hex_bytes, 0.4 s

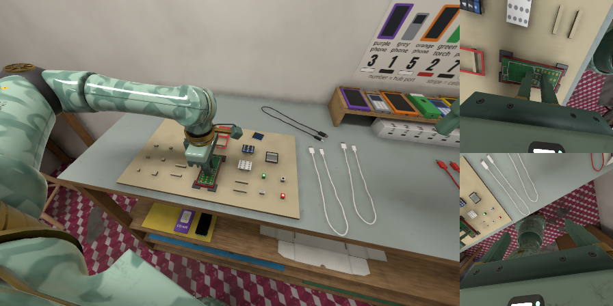R 341 142 157, 0 100 0, 88 0 -47, 110. L -61 403 314, 6 100 1, -21 2 -98, 19. Base. Head 28 47. Camera 439, 0 73 68, 100 0 0

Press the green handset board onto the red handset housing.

8008008008008008000007E381481880681B7FFD79800800800800800
